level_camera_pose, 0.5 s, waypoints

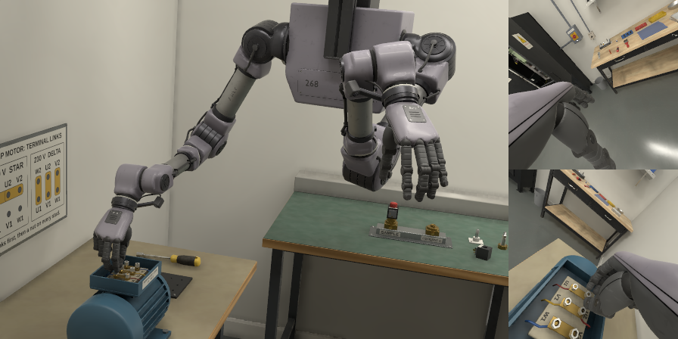R -294 658 1466, -1 100 1, -25 0 -97, 13, tips 15 33 124, 22 61 126, 5 61 125, -11 40 66, -27 38 59. L 271 284 1053, 0 100 0, -24 0 97, 96, tips 15 12 123, 26 -105 124, 5 -106 125, -16 -106 122, -40 -102 103. Base. Camera 883, 2 26 97, 100 -7 0
R426665616499600501475500403013t500500500i500500500m500500500r500500500l500500500 L568571513500600500476500597096t500500500i500500500m500500500r500500500l500500500 B500500500

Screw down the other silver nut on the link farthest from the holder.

R426665616500600500564500424013
